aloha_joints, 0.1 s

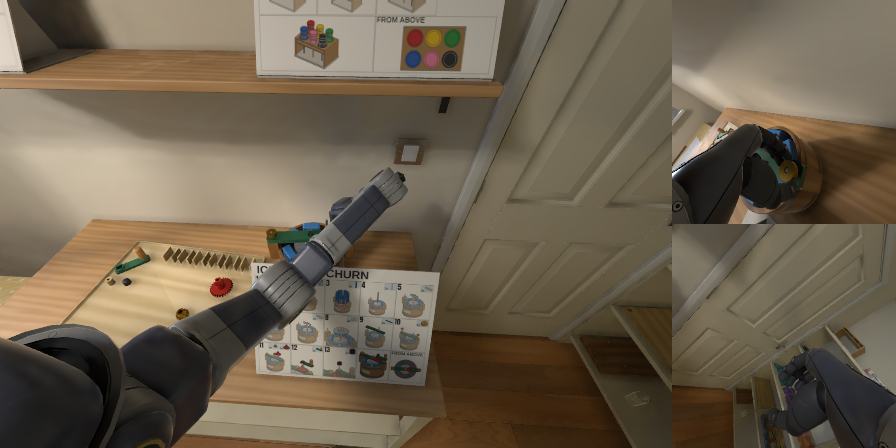R joints 100 75 -53 140 55 -94 36, 352 -401 1278, 26 -33 -91, 89 -29 36, 41, tips 15 19 125, 21 75 126, 4 74 125, -12 74 122, -27 77 110. L joints -8 59 -26 45 -15 -98 84, 652 139 1050, 0 0 -100, -45 -90 0, 26, tips 14 -25 124, 23 -65 125, 7 -66 125, -10 -40 65, -21 -39 59. Torso joints 731. Base. Camera 112 20 1597, 69 20 -69, 28 -96 0
[-0.144, 1.036, -0.450, 0.787, -0.261, -1.717, 1.461, 0.27, 0.014, -0.025, 0.124, 0.023, -0.065, 0.125, 0.007, -0.066, 0.125, -0.010, -0.040, 0.065, -0.021, -0.039, 0.059, 1.749, 1.304, -0.918, 2.443, 0.959, -1.640, 0.636, 0.42, 0.015, 0.019, 0.125, 0.021, 0.075, 0.126, 0.004, 0.074, 0.125, -0.012, 0.074, 0.122, -0.027, 0.077, 0.110, 0.731, 0.000, 0.000, 0.000]

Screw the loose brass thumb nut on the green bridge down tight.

[-0.193, 1.109, -0.416, 0.637, -0.279, -1.760, 1.603, 0.24, 0.015, -0.023, 0.124, 0.023, -0.061, 0.125, 0.006, -0.061, 0.125, -0.010, -0.040, 0.066, -0.021, -0.039, 0.059, 1.749, 1.306, -0.914, 2.445, 0.963, -1.642, 0.639, 0.43, 0.015, 0.018, 0.125, 0.020, 0.074, 0.126, 0.004, 0.074, 0.125, -0.012, 0.075, 0.122, -0.027, 0.077, 0.110, 0.731, 0.000, 0.000, 0.000]
